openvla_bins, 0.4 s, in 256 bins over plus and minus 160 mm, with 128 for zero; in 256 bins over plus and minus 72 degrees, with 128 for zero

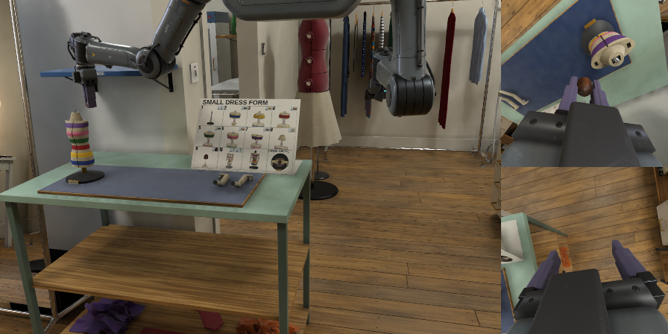R 452 -187 1483, 17 68 71, 96 5 -28, 94. L -573 -228 1568, 3 95 30, -54 -24 80, 26. Base. Camera 1327, -4 -95 -30

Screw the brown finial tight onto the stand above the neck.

128 128 128 128 128 128 255 83 119 136 128 122 126 0 128 128 128
